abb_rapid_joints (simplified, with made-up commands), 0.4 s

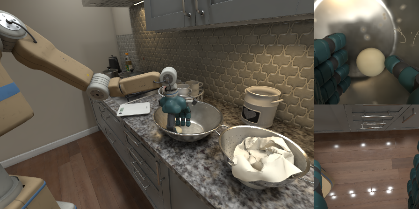R joints 34 24 93 36 -99 64, 647 -250 198, 39 23 -89, 65 -76 9, 156, tips 0 -96 181, 43 93 184, 14 93 184, -14 93 184, -43 93 184. L joints 30 28 70 -154 94 -106, 600 410 41, 13 2 -99, -27 -96 -5, 63, tips 0 45 180, 43 -43 184, 14 -43 184, -14 -43 184, -43 -43 184. Torso joints 686. Camera 633 -219 479, -18 88 -44, 98 16 -8
T_ROB_R: MoveAbsJ [34.3,23.7,92.7,35.6,-98.7,64.0], v10, fine, tool0;
T_ROB_R: g_MoveTo 156.4;
T_ROB_R: Set_thumb [0.0,-95.8,180.6];
T_ROB_R: Set_index [42.7,92.8,183.7];
T_ROB_R: Set_middle [14.2,92.8,183.7];
T_ROB_R: Set_ring [-14.2,92.8,183.7];
T_ROB_R: Set_little [-42.7,92.8,183.7];
T_ROB_L: MoveAbsJ [30.5,28.2,70.1,-153.8,93.9,-106.5], v10, fine, tool0;
T_ROB_L: g_MoveTo 62.8;
T_ROB_L: Set_thumb [0.0,45.4,180.0];
T_ROB_L: Set_index [42.7,-43.2,183.8];
T_ROB_L: Set_middle [14.2,-43.2,183.8];
T_ROB_L: Set_ring [-14.2,-43.2,183.8];
T_ROB_L: Set_little [-42.7,-43.2,183.8];
Set_torso [686.4];

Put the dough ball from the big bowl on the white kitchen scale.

T_ROB_R: MoveAbsJ [34.3,23.7,92.8,35.5,-98.8,64.0], v10, fine, tool0;
T_ROB_L: MoveAbsJ [30.5,28.4,69.0,-153.9,93.0,-107.1], v20, fine, tool0;
T_ROB_L: g_MoveTo 56.1;
T_ROB_L: Set_thumb [0.0,41.2,180.1];
T_ROB_L: Set_index [42.7,-40.9,183.9];
T_ROB_L: Set_middle [14.2,-40.9,183.9];
T_ROB_L: Set_ring [-14.2,-40.9,183.9];
T_ROB_L: Set_little [-42.7,-40.9,183.9];
